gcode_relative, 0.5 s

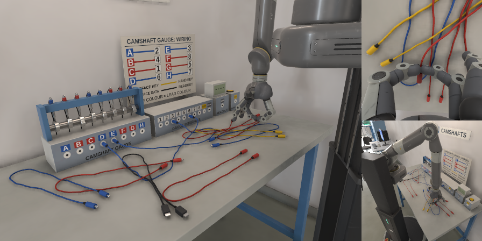R 175 -371 891, 0 0 -100, 86 -51 0, 0, tips 0 -14 158, 30 98 175, 0 7 159, -30 97 175. Base. Camera 230 698 1255, 25 -91 -33, -97 -25 -4

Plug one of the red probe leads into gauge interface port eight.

G91 G1 X49.6 Y0.7 Z54.2 A-0.6 B0.4 C15.4 S0.0
M100 (index) 0.0 -1.7 0.9
M100 (middle) 0.0 -1.4 -0.4
M100 (ring) 0.0 -0.8 1.0
